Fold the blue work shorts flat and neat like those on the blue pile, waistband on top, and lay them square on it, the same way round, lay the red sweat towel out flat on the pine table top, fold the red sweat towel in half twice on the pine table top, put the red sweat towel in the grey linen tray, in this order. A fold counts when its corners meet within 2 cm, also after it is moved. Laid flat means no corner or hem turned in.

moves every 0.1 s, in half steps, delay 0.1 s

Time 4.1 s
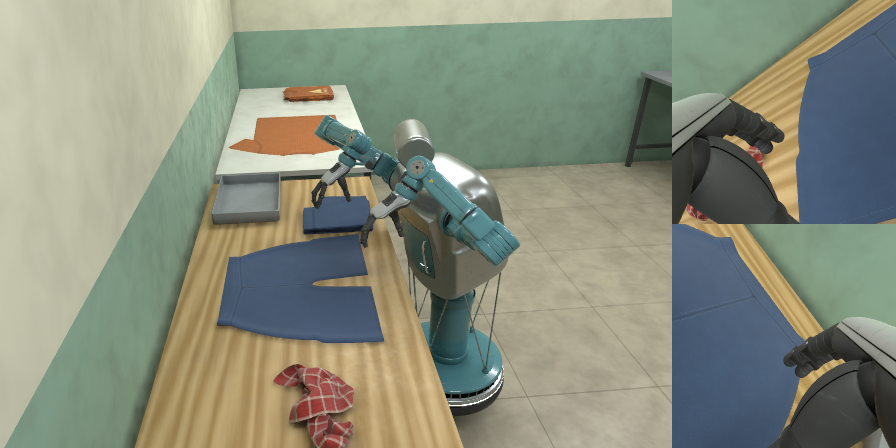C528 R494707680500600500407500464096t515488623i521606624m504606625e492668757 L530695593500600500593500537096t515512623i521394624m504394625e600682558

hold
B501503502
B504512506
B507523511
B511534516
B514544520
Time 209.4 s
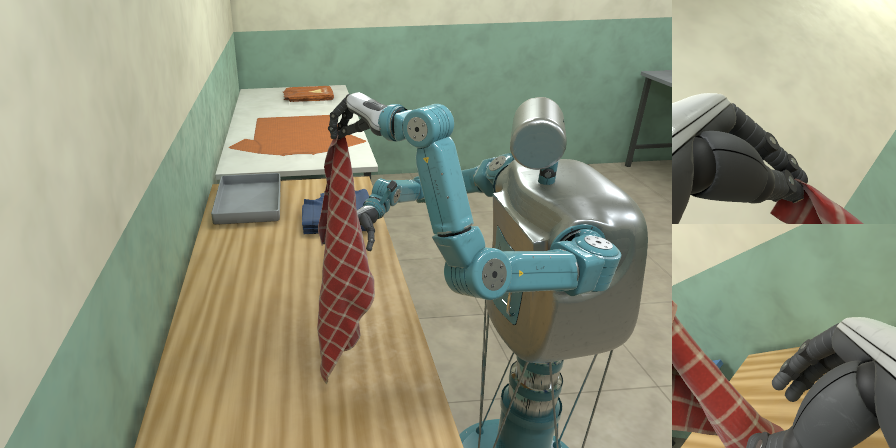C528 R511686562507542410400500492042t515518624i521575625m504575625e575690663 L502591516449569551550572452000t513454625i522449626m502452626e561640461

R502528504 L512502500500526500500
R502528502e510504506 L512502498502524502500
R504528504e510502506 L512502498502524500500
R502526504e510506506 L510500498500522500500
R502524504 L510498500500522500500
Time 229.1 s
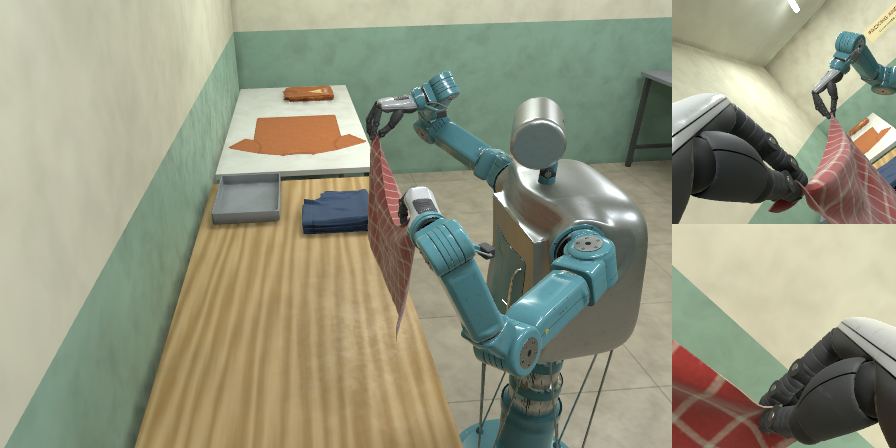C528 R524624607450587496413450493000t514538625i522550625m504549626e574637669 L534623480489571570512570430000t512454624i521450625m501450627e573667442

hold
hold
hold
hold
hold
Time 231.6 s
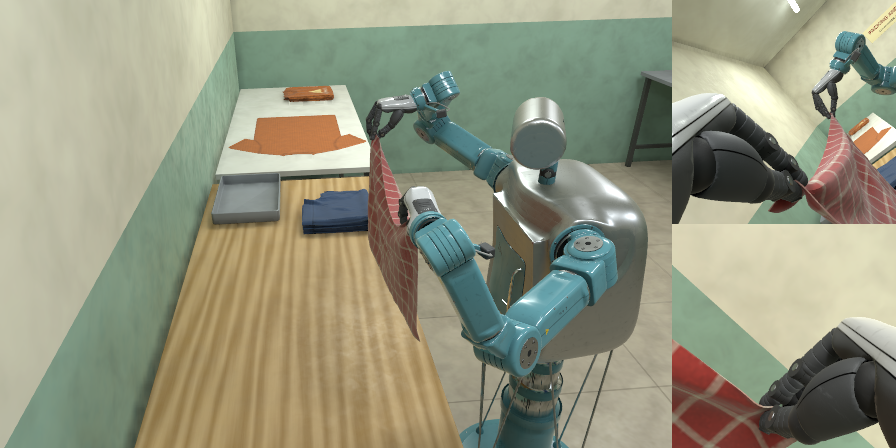C528 R524624607450587496413450493000t514538625i522550625m504549626e574637669 L534623480489571570512570430000t512454624i521450625m501450627e573667442

hold
hold
hold
hold
hold
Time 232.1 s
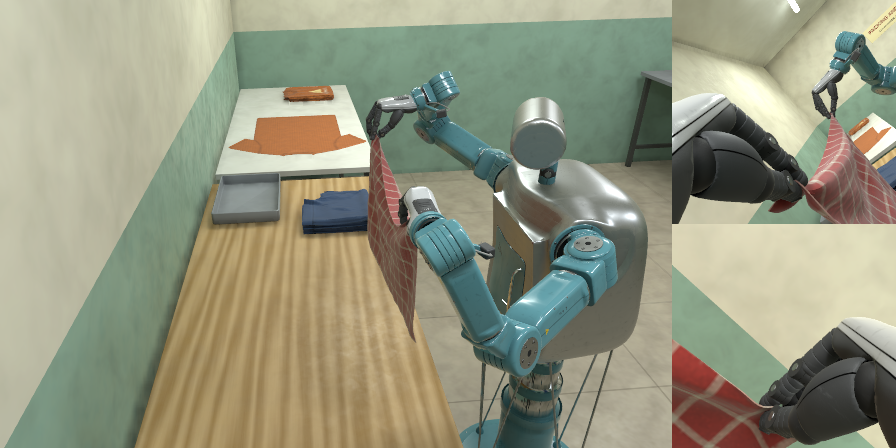C528 R524624607450587496413450493000t514538625i522550625m504549626e574637669 L534623480489571570512570430000t512454624i521450625m501450627e573667442

hold
hold
R500504500 L498506500
R498514500e490518496 L498516500e494518502
R496526500e480536492 L498526500e490530502
R496538500e474548490 L496536500e488542502
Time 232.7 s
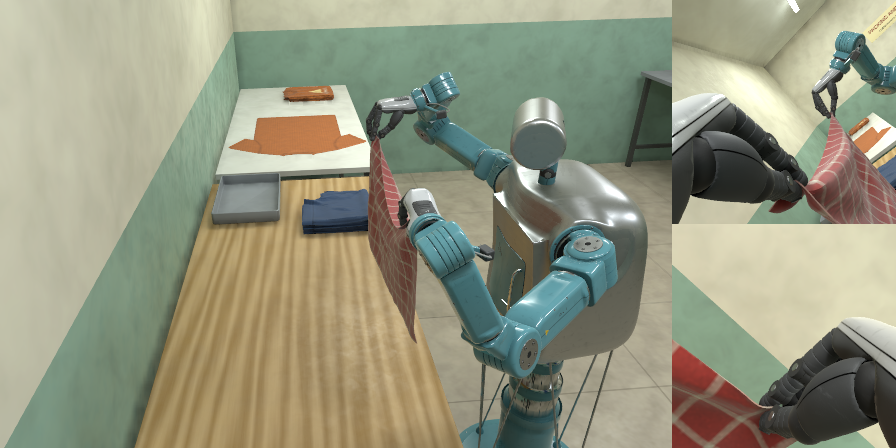C528 R524626607450587496413450493000t514538625i522550625m504549626e572641669 L534626480489571570512571430000t512454624i521450625m501450627e572670442

R498546500e476552492 L496544500e488548500
R498552500e476556494 L498552500e490558500
R498550500500500498500e478552496 L500550500502500498500e490556498
R498548498e480548496 L500548500e490552498
R500540500e482542496 L500542498e490546498
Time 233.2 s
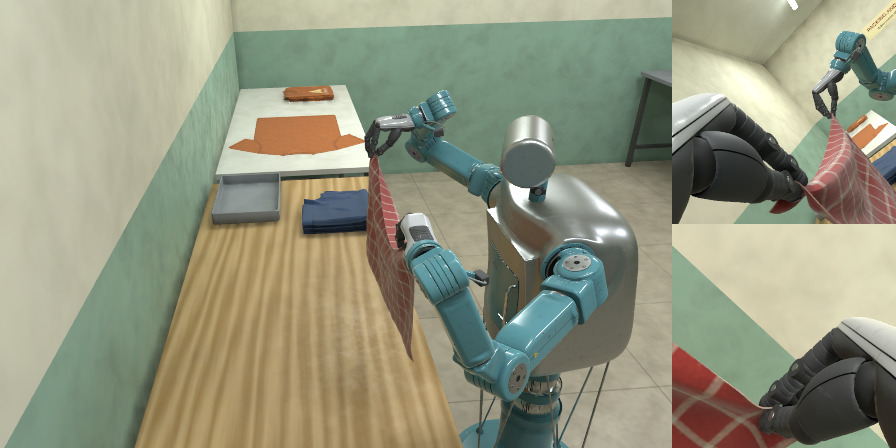C528 R523639607451587496413451493000t514538625i522550625m504549626e566656667 L533639480489571570513571431000t512454624i521450625m501450627e569685441

R500536500e482540494 L500536500e490540496
R500538500e482540496 L500538500e490542496
R498540500e482540496 L498538500e488542496
R500540500e480542496 L498540500e488544496
R500538500e480540494 L500538500e488544496
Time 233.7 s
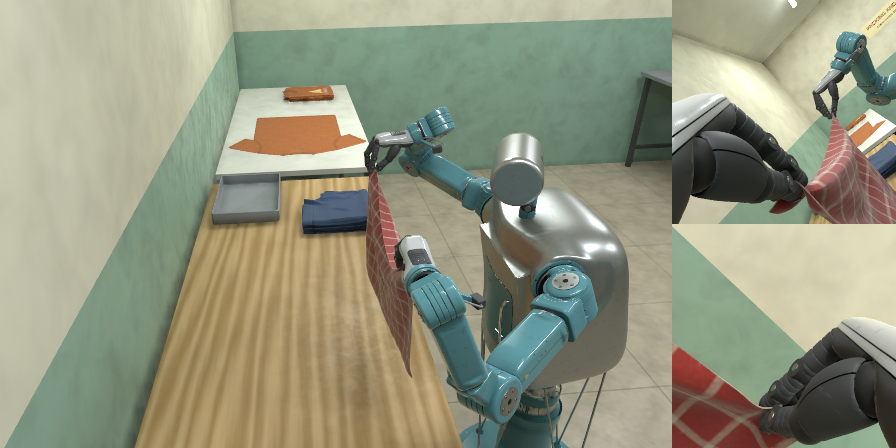C528 R523650607451587496413451493000t514538625i522550625m504549626e561668666 L532650479489571570513571431000t512454624i521450625m501450627e567697440

R500538500e480540494 L500538500e488544496
R500540500e480540496 L500540500e488544496
R500538500e484536496 L500538500e488542496
R500536500e488532500 L502536500e488540494
R502538500e492530504 L502538500500502500500e488544494
